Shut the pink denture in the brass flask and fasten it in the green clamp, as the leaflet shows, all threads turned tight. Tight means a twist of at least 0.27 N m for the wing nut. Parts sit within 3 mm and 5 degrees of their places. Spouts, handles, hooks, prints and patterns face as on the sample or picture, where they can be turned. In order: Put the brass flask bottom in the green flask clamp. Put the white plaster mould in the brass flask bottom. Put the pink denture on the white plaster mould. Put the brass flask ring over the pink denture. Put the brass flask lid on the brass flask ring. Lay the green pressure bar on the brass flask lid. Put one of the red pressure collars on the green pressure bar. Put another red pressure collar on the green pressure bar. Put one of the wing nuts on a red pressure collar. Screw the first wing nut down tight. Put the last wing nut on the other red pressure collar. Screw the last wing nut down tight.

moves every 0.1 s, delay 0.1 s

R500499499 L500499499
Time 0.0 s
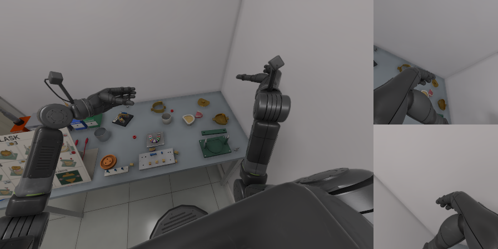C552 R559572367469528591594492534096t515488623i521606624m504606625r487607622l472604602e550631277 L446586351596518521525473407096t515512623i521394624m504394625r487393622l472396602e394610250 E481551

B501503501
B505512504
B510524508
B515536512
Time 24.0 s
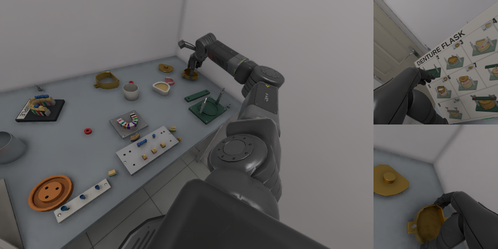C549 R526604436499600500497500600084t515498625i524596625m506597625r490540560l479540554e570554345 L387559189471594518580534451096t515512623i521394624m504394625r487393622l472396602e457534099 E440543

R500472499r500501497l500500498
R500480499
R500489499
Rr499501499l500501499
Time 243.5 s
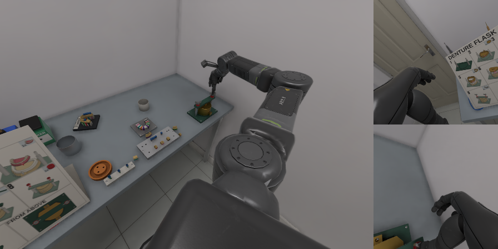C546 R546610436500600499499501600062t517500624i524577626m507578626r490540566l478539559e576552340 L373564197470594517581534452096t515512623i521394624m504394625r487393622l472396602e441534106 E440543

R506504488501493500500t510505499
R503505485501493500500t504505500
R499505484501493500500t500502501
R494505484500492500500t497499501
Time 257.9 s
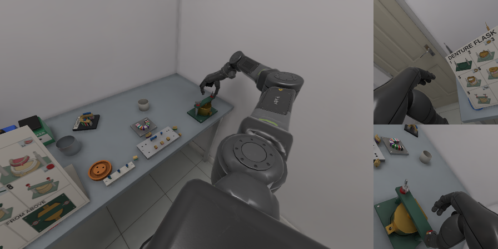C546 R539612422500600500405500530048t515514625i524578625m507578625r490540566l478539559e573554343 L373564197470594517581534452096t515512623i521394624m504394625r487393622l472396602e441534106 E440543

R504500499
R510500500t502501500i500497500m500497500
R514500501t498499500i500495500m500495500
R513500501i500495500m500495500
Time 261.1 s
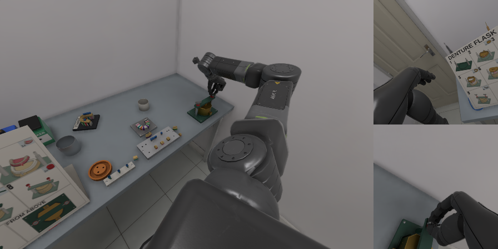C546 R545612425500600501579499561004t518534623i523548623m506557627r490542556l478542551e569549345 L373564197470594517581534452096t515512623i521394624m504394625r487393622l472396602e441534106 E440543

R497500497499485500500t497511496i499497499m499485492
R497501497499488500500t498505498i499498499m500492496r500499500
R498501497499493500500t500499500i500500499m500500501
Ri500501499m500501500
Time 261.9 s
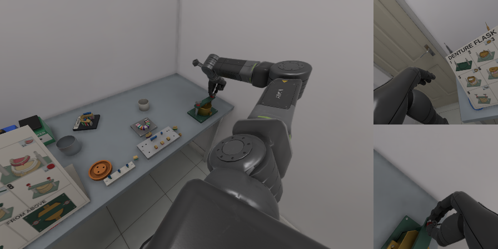C546 R545612424500600501567499575009t518532623i523552624m506560627r490542556l478542551e573546342 L373564197470594517581534452096t515512623i521394624m504394625r487393622l472396602e441534106 E440543

Rt498488501i501519501m500515498r500499503l500499503
Rt498492501i500522501m500511499r500499507l501498506
Rt498497500i500509500m500503499r500499505
Rt499501500i500501501r500499504l500500503
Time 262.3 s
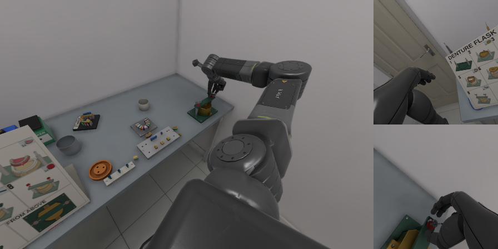C546 R545612424500600500567500575038t516521624i524573625m506574625r490541562l479540556e573546342 L373564197470594517581534452096t515512623i521394624m504394625r487393622l472396602e441534106 E440543

Rm500498500r500500502l500500502
R499495500r500500502e502503499
R499487500
R500481499r500500501l500499501
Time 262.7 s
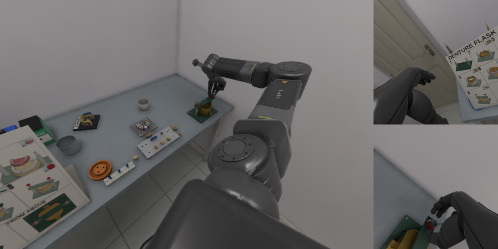C546 R545612424500600500566500575035t516522624i524572626m506572625r490540565l479540559e573547342 L373564197470594517581534452096t515512623i521394624m504394625r487393622l472396602e441534106 E440543

R502480497
R502484497
hold
R499497500
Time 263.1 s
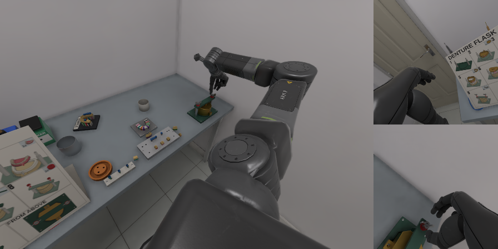C546 R546605424500600500567500575035t516522624i524572626m506572625r490540566l479539559e575546341 L373564197470594517581534452096t515512623i521394624m504394625r487393622l472396602e441534106 E440543

R498499500499500500500
hold
hold
R497502501500498500500
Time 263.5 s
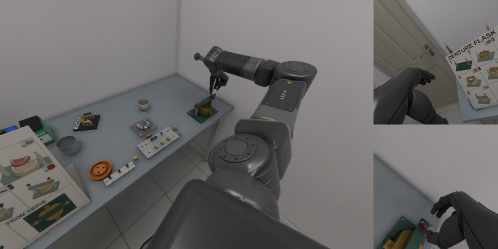C546 R545605423500600499567500575035t516522624i524572626m506572625r490540566l479539559e575546341 L373564197470594517581534452096t515512623i521394624m504394625r487393622l472396602e441534106 E440543

R496506502500495500500t499502500i500496500m500497500
R496511502t499504500i500494500m500495500
R498514501i500494500m500495500
R498515500t500504500i500494500m500495500
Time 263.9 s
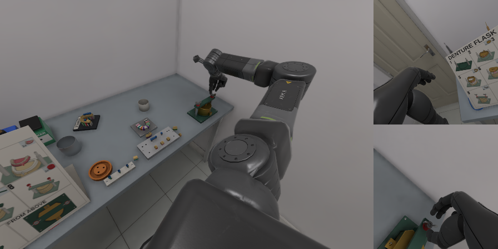C546 R544608424500600499563501578028t515525624i524567626m506568625r490540566l479539559e574546341 L373564197470594517581534452096t515512623i521394624m504394625r487393622l472396602e441534106 E440543

R499512500t500503500i500494500m500495500
R499507500t500503500i500494500m500495500
R500502500501502500500t500504500i500494500m500495500
R499499500501513500500t500504500m500495500
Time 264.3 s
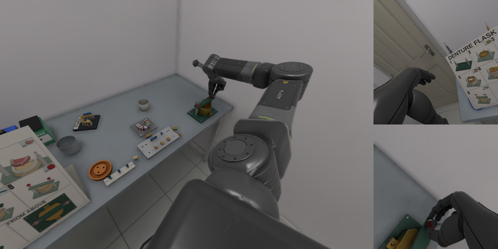C546 R545613424500600499563501577017t515528624i524560626m506562625r490540566l479539559e574547342 L373564197470594517581534452096t515512623i521394624m504394625r487393622l472396602e441534106 E440543

R499499500500524500500t500504500i500497499m500495500
R499500501500531499500t500504500m500499499
R499500501500533499500t500504500m500500499
R499499500500533500500t502515495i498493498m500492496r500500499l500501499
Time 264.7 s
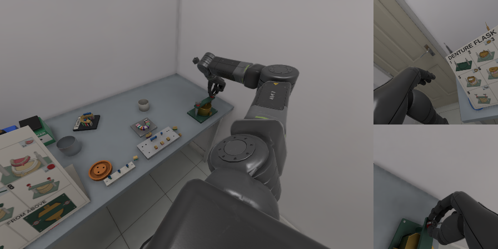C546 R545613425500600500585500553011t514532625i524556625m506560626r490540566l479539559e569550346 L373564197470594517581534452096t515512623i521394624m504394625r487393622l472396602e441534106 E440543

R500499500500532500500t505529487i497486494m499483492r500500497l501501498
R500499500500532499500t507537480i496482491m498477488l501501497
R501499500500532499500t505530486i497489495m499481491r500500497
R501498500500533500500t504523490i498493497m499483492r500500497l500500498
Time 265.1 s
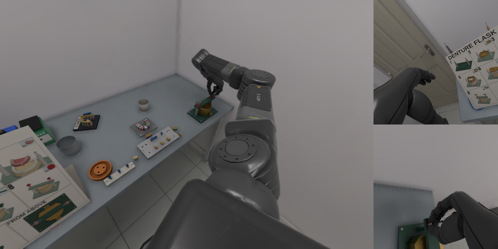C546 R545613425500600500599500510005t514536623i522551623m507560625r490540563l479540557e558558351 L373564197470594517581534452096t515512623i521394624m504394625r487393622l472396602e441534106 E440543

R501499499500532500500t505523490i499494497m496483492r500500497l500500498
R500499499500530500500t505520492i500496498m494485493r500500497l500500498
R500499499500526499500t505518494i500497499m496486494r500500497l500501498
R500499499500521499500t506520492i499495498m499485493l500501498
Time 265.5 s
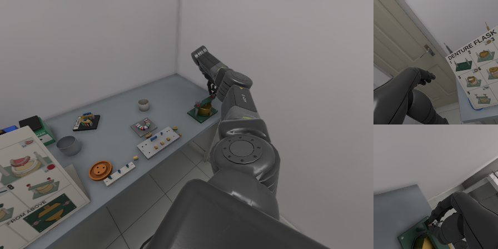C546 R546613425500600500595500468005t514535623i523551623m506560626r490540559l479540554e543563356 L373564197470594517581534452096t515512623i521394624m504394625r487393622l472396602e441534106 E440543

R500499498500512500500t505523491i499494498m500484493r500501498l500501498
R500499499500504500500t505523490i498493497m500484492l500501498
R500499499t504524490m499483492
Rr499501499
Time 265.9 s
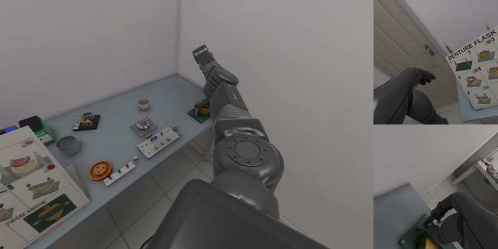C546 R546613424500600499589500454005t515535623i523551624m507560626r490541557l478541552e531562358 L373565197470594517581534452096t515512623i521394624m504394625r487393622l472396602e441534106 E440543

hold
Rt504520492i499494497m500486493
Rt502509497i500498499m500494497
Rt500499500i500501500m500501500r501499500
Rt500499500i500501500
Rt500499500i500502500m500501500
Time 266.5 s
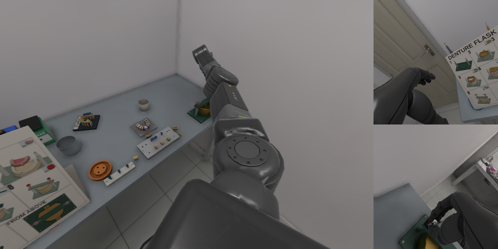C546 R546613424500600500589499454008t515533624i523552624m506561626r490541557l478542551e531562358 L373565197470594517581534452096t515512623i521394624m504394625r487393622l472396602e441534106 E440543

Rt500499500i500502500m500502500
Rt500496500i500506501m500504500r500500501l500500501
Rt500489500i501517501m500510499r500499502l500499501
Rt500485500i501522501m500513499r499501505l501498505
Ri500520501m500512500r499500504l500499503
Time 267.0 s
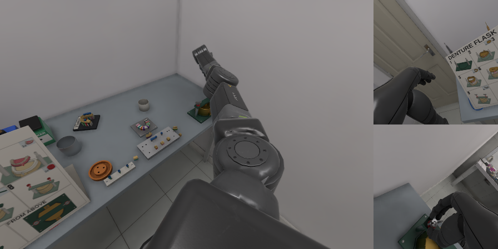C546 R546613424500600499589500454026t515525624i524564625m506568625r491540558l478541552e531562358 L373565197470594517581534452096t515512623i521394624m504394625r487393622l472396602e441534106 E440543

Ri500510500l500499502
Ri500503500r500500502l500500502
Rt500499501r500500502
Rr500500502
Rr500500502l500500502
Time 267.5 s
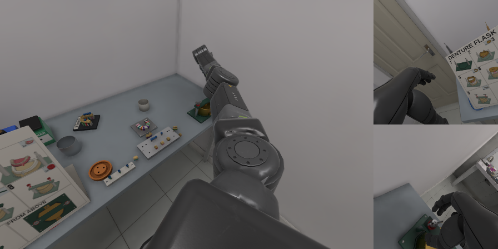C546 R546613424500600500589500454047t515516624i524578625m506578626r490540563l478540557e531562358 L373565197470594517581534452096t515512623i521394624m504394625r487393622l472396602e441534106 E440543

R499499500500493500500r500500502
R499499500500484500500r500500502
R500498500500473500500l501500501
R499498500500465500500
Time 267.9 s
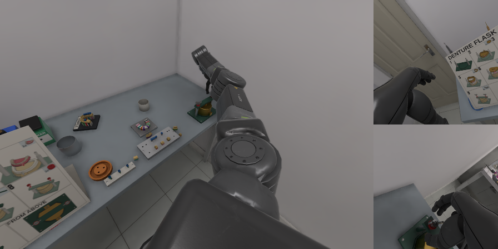C546 R546613425500600500595499468047t515516625i524578625m506578626r490540565l478540559e538563357 L373565197470594517581534452096t515512623i521394624m504394625r487393622l472396602e442534106 E440543

R498498499500459501500l501499501
R497498498500455501500
R496497498500454500500
R496497498500453500500e541471479
